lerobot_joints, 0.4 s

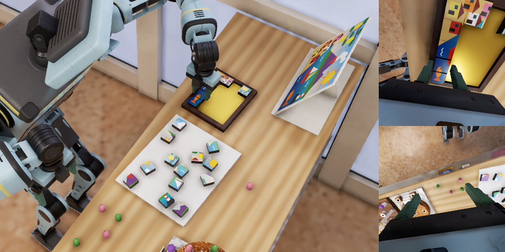R joints 152 58 -92 127 -60 100 -109, 357 -244 223, 0 0 -100, 0 100 0, 110. L joints 135 77 -110 119 -88 85 130, 418 388 36, -1 0 -100, 100 -4 -1, 43. Torso joints 382. Base. Camera 1023 -700 1579, -29 50 -81, 82 57 5
{"right_j1.pos": 152.0, "right_j2.pos": 58.3, "right_j3.pos": -91.8, "right_j4.pos": 127.2, "right_j5.pos": -59.7, "right_j6.pos": 100.2, "right_j7.pos": -108.6, "right_grip.pos": 100, "left_j1.pos": 134.8, "left_j2.pos": 76.8, "left_j3.pos": -109.7, "left_j4.pos": 119.3, "left_j5.pos": -88.4, "left_j6.pos": 84.9, "left_j7.pos": 129.7, "left_grip.pos": 39, "t1.pos": 382.4, "forward.pos": 0.0, "left.pos": 0.0, "turn_left.pos": 0.0}

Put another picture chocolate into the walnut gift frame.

{"right_j1.pos": 152.1, "right_j2.pos": 58.3, "right_j3.pos": -91.7, "right_j4.pos": 127.1, "right_j5.pos": -59.7, "right_j6.pos": 100.3, "right_j7.pos": -108.7, "right_grip.pos": 100, "left_j1.pos": 138.9, "left_j2.pos": 66.9, "left_j3.pos": -109.6, "left_j4.pos": 118.5, "left_j5.pos": -83.2, "left_j6.pos": 85.5, "left_j7.pos": 133.1, "left_grip.pos": 39, "t1.pos": 381.9, "forward.pos": 0.0, "left.pos": 0.1, "turn_left.pos": 0.0}
